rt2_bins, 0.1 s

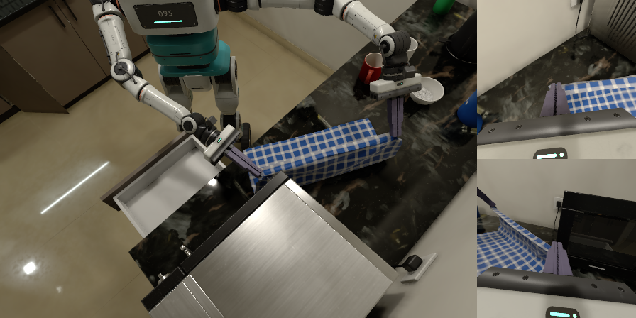R 655 310 1051, 57 79 -21, 81 -59 0, 2. L 531 735 1077, 62 17 -77, 26 -97 -1, 2. Camera 1028 339 1900, -44 -9 -89, -4 100 -9

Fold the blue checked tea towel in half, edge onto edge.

0 118 125 126 126 130 126 255 118 125 125 126 133 130 255
